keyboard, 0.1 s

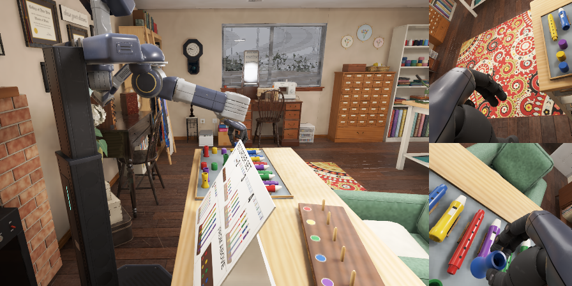R 107 359 1189, 0 100 1, 100 0 -3, 18, tips 15 28 124, 24 62 125, 6 60 125, -10 42 56, -22 41 51. L -292 165 1486, 0 100 0, -91 0 -42, 49, tips 15 -15 124, 24 -79 125, 6 -79 125, -10 -40 66, -22 -39 59. Base. Camera 496, 0 29 96, 100 1 0

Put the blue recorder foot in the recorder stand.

R> d13 s24 x15
